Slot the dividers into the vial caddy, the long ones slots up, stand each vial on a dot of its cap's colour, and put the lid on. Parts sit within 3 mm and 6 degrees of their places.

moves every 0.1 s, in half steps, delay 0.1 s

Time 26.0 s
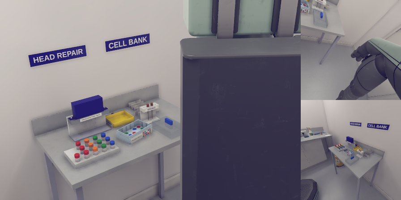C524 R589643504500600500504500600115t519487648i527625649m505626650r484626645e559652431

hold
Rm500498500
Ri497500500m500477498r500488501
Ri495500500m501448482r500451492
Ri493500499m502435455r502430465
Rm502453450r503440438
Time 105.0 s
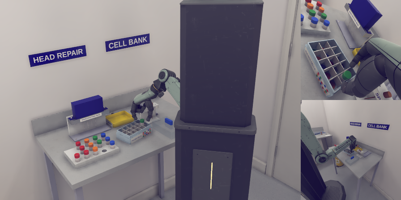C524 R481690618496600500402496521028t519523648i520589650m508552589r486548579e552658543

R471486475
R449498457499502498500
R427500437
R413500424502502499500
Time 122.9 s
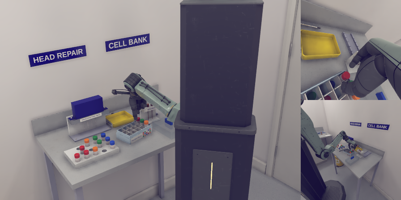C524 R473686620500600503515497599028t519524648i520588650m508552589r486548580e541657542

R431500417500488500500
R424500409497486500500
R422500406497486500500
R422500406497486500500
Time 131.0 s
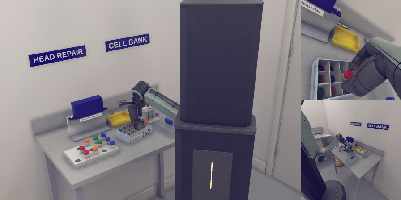C524 R471693606499600502476498597025t520525649i520585650m508553581r487549574e554659534

Rm500500507r500500504
R500496500
R500486500
R500474500
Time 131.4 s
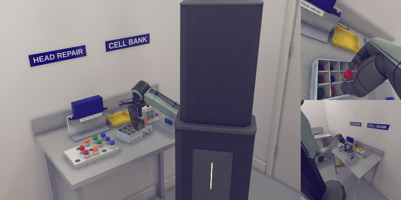C524 R471692606499600502476498597028t519524649i520589650m508552589r486549579e553659534

R499468498500498500500
R493472492500492500500
R489484481500480500500
R480494467500466500500
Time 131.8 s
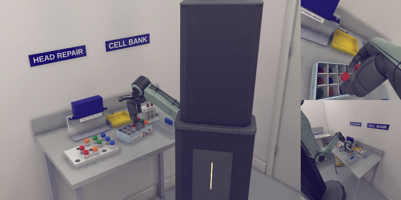C524 R470686605499600502471498596028t519524649i520589650m508553589r486549579e552659535

R471500454500452500500
R466502445500442500500
R463500442499438498500
R462500441499436498500
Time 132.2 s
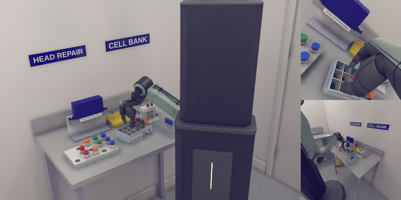C524 R463686595500600502438498578028t519524649i520589650m508553589r486549579e556659532

R460500439498436501500
R462500438497436500500
R462500438497434500500
R463500442497436500500
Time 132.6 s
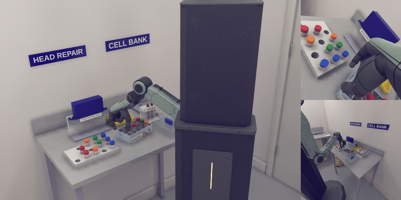C524 R455686581500600501408500540028t519524649i520589650m508553589r486549579e555659533

R464500446497440500500
R469502452497450500500
R478510466498464501500
R487516479498478501500
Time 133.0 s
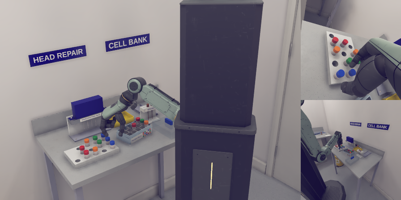C524 R448686570500600501400500499028t519524649i520589650m508553589r486549579e549658536

R495518491497490500500
R497516497
hold
hold
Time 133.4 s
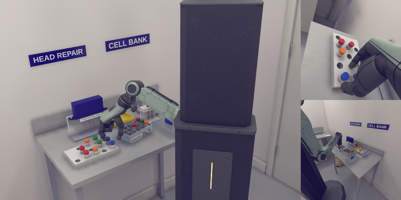C524 R446690568500600500400500492028t519524649i520589650m508553589r486549579e548658536

hold
R500512500t500503500i500498500
R500522500t500507500i500494500
R500524500t500510500i500491500
R498518501t500511500i501489500
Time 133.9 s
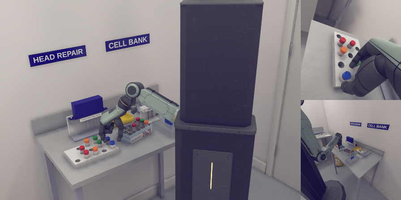C524 R446692568500600500400500492024t520526649i520587650m508553589r486549579e549658536

R500510500t500510500i501489500
Rt500502499i500497499
R500500500t500498500i500501500
Rt500502499i500497499
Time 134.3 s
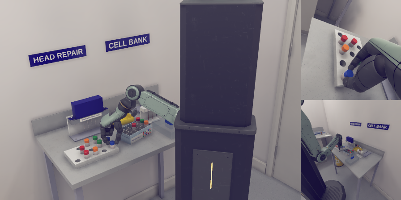C524 R446695568500600500400500492009t520536649i521576650m508553589r486549579e549658536

Rt501506499i501493499m500500497r500500497
R500498500t501510498i502490498m500500496
R500490500i501492498r500500496
R500478500i501492498m500500496r500500497
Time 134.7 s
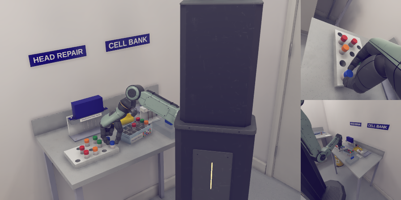C524 R446695568500600500400500492008t520537648i521575650m508553587r487549577e549658536

R500456500t501509498i501491498m500500496r500500497
R501440502500498500500m500500496r500500497
R505434506m500500496r500501497
R513440515
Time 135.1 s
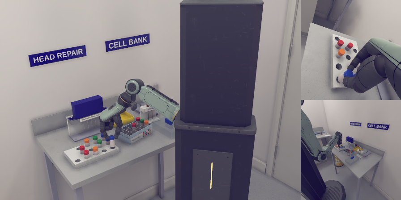C524 R446686568500600500400500492007t520537648i521574650m508553582r487549573e547658537

R530460535m500500496r500501497
R551484556
R570496575m500501497r500501497
R579498588
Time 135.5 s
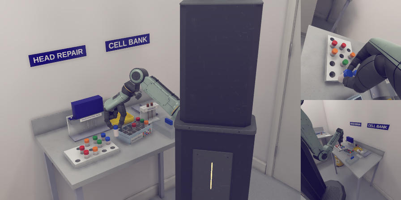C524 R453677576500600500400500491007t520537648i521574650m509553578r486550570e546658539

R581500591
R577502586
R560502567
R542502546
